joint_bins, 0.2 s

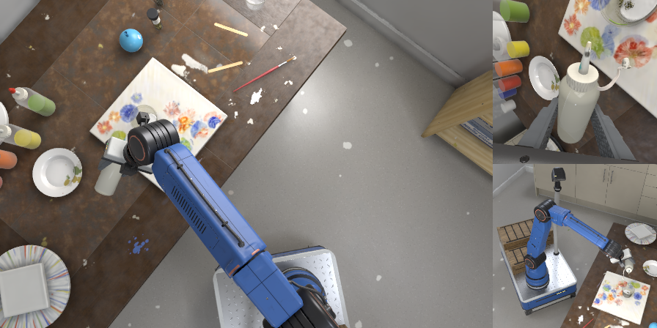R joints -29 11 90 37 65 40, 825 411 128, -3 61 -79, -38 -74 -56, 53. Camera 657 71 1148, 11 -2 -99, -18 -98 0

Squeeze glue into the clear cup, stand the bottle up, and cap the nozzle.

117 122 134 103 112 133 100
